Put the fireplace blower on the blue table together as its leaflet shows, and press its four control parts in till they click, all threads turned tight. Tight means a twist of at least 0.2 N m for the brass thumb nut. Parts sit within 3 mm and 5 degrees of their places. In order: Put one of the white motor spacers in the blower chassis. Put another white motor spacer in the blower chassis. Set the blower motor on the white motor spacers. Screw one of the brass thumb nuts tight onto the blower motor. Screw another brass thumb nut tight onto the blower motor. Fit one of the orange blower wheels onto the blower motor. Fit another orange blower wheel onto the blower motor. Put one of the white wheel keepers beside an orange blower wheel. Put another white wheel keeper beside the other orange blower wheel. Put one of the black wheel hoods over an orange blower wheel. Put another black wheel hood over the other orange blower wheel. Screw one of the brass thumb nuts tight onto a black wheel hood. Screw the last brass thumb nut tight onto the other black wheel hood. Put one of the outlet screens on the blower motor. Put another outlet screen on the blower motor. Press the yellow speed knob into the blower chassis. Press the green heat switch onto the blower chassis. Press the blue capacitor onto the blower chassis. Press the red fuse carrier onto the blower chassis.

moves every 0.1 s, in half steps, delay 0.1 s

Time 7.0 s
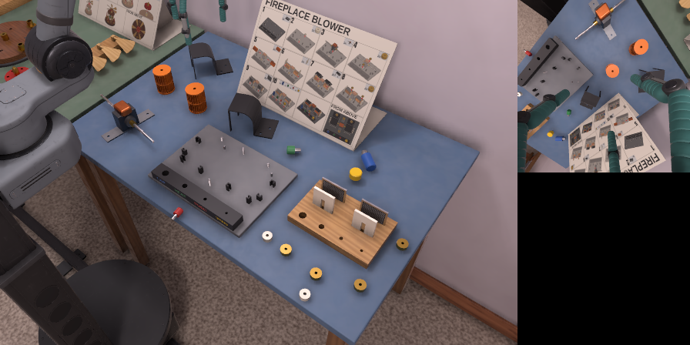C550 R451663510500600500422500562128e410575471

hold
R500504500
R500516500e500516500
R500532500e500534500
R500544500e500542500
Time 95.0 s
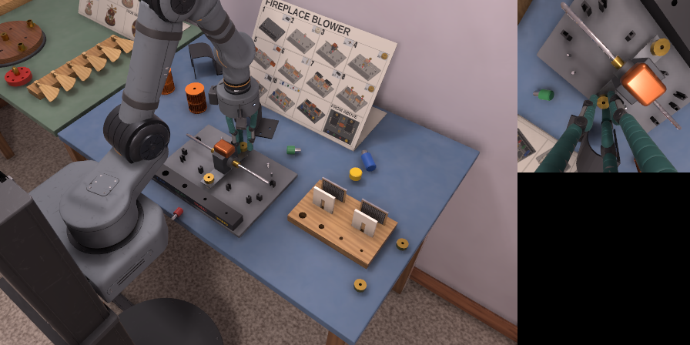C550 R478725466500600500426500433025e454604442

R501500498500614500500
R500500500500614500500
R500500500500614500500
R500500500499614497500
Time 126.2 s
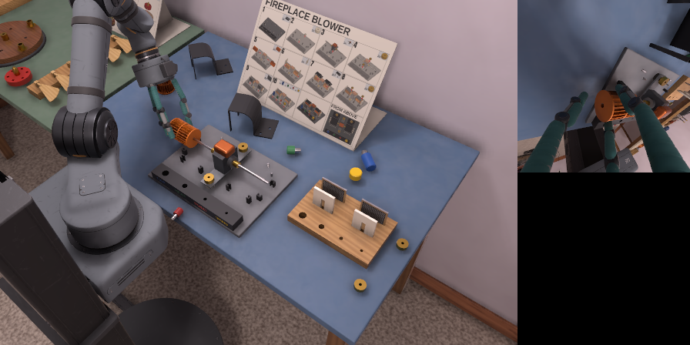C550 R432724480528582450589497545065e408622477

R509500493
R509500493
R508500492
R508498492
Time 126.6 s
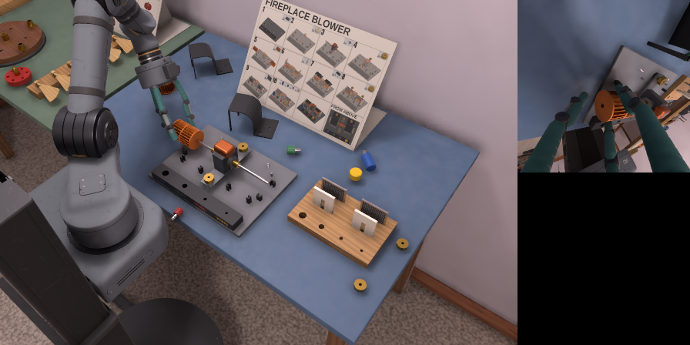C550 R434724478528582450589497545065e409621476

R509498493
R509500493
R509500493
R509500493
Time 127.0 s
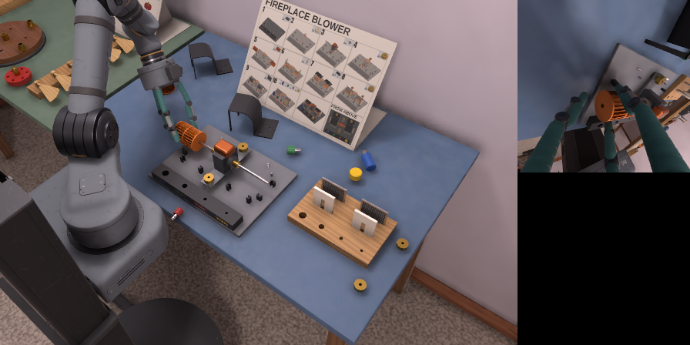C550 R436724477528582450589497545065e410621475

R509500493
R509500493
R508498492
R508498492
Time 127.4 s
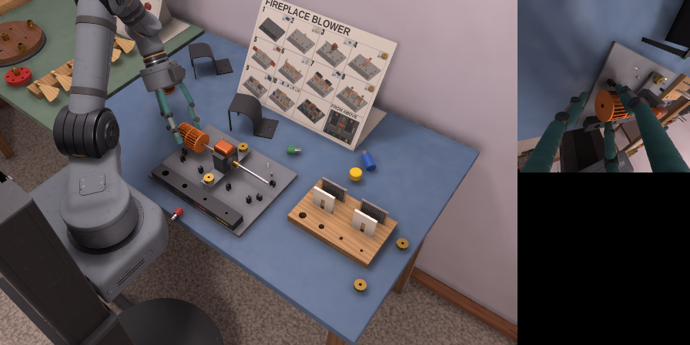C550 R438724475528582450589497545065e412620475

R509500493
R509500493
R509500493
R508498492
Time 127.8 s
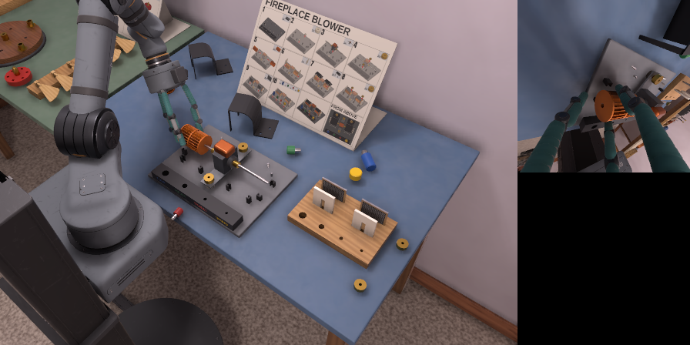C550 R440724474528582450589497545065e413619474

R508498492
R509500493
R509500493
R509500493
